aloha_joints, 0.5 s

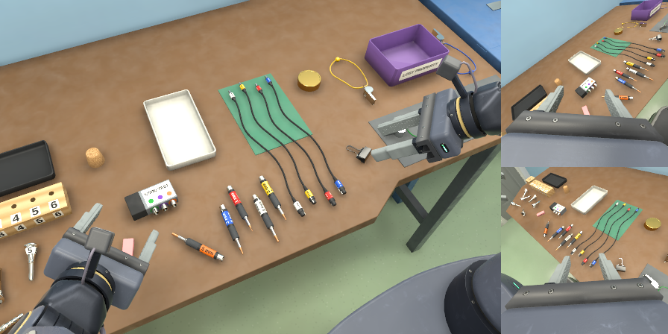R joints 22 -1 18 142 65 18 73, 365 -134 189, 52 50 -69, 63 -77 -9, 54. L joints 50 10 10 125 72 45 15, 428 301 190, 71 -50 -49, -69 -62 -37, 79. Torso joints 488. Camera 91 292 761, 49 -29 -82, -50 -87 2
[0.877, 0.178, 0.168, 2.185, 1.256, 0.788, 0.266, 0.72, 0.391, -0.020, 0.316, 2.480, 1.138, 0.314, 1.275, 0.49, 0.488]

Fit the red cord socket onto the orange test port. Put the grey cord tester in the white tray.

[0.654, 0.441, 0.123, 1.836, 0.737, 0.832, 0.704, 0.62, 0.148, 0.225, 0.489, 2.497, 1.252, -0.299, 1.692, 0.30, 0.488]
